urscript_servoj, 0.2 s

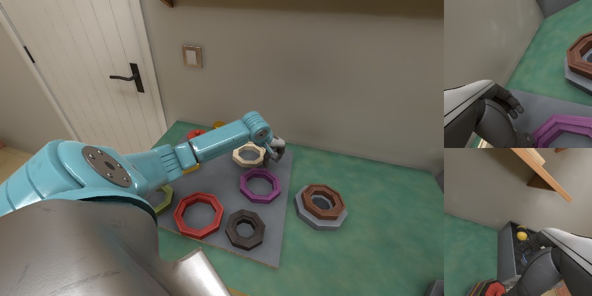R joints 115 19 -67 79 70 -103 55, 540 -89 520, 0 0 -100, 100 0 0, 96, tips 15 -12 123, 21 106 124, 4 106 125. L joints 33 41 -21 85 36 -64 17, 565 383 87, -1 0 -100, -100 -5 0, 37, tips 15 -20 125, 21 -73 126, 4 -72 125. Torso joints 354. Base. Camera 103 67 618, 45 60 -66, 80 -60 0
servoj([2.0072, 0.3275, -1.1641, 1.3859, 1.2254, -1.8055, 0.9593]) # right
rq_move(0) # right
set_thumb([0.015, -0.012, 0.123]) # right
set_index([0.021, 0.106, 0.124]) # right
set_middle([0.004, 0.106, 0.125]) # right
servoj([0.5734, 0.7183, -0.3719, 1.4799, 0.6220, -1.1137, 0.2975]) # left
rq_move(156) # left
set_thumb([0.015, -0.020, 0.125]) # left
set_index([0.021, -0.073, 0.126]) # left
set_middle([0.004, -0.072, 0.125]) # left
set_torso([0.354])
set_base([0.000, 0.000, 0.0000])

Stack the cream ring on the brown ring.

servoj([0.4971, 0.8187, -0.3070, 1.4638, 0.7447, -1.0460, 0.1984]) # left
rq_move(157) # left
